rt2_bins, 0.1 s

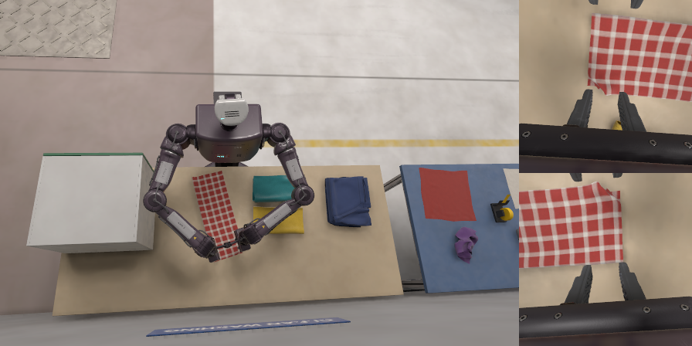R 546 -83 984, -5 17 -98, 96 26 0, 36. L 514 36 984, 4 -17 -98, -97 -26 0, 34. Base. Camera 713 -46 2686, -32 12 -94, 7 99 10

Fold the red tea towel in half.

0 131 128 117 128 128 126 172 132 127 117 128 130 128 175 128 128 128
